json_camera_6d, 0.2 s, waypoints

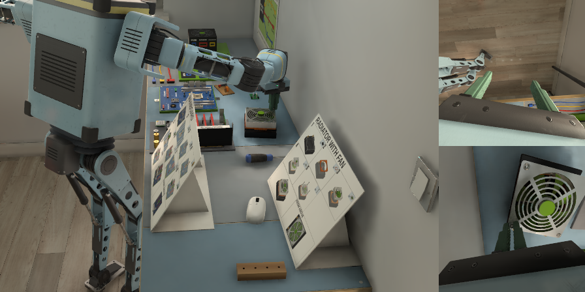R 222 -162 2066, -2 85 53, -92 19 -35, 9. L -640 -460 2157, -3 84 54, 20 -52 83, 82. Base. Camera 1021, 2 -85 -53
{"right": {"position": [0.222, -0.162, 2.066], "rotation": [0.393, 0.492, -0.777, -0.919, 0.189, -0.345], "gripper": 0.009}, "left": {"position": [-0.640, -0.460, 2.157], "rotation": [-0.979, -0.132, 0.154, 0.200, -0.520, 0.830], "gripper": 0.082}, "base": [0.000, 0.000, 0.000]}

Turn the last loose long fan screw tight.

{"right": {"position": [0.222, -0.156, 2.070], "rotation": [0.029, 0.528, -0.849, -0.999, -0.004, -0.036], "gripper": 0.000}, "left": {"position": [-0.640, -0.460, 2.158], "rotation": [-0.979, -0.132, 0.153, 0.200, -0.520, 0.831], "gripper": 0.082}, "base": [0.000, 0.000, 0.000]}
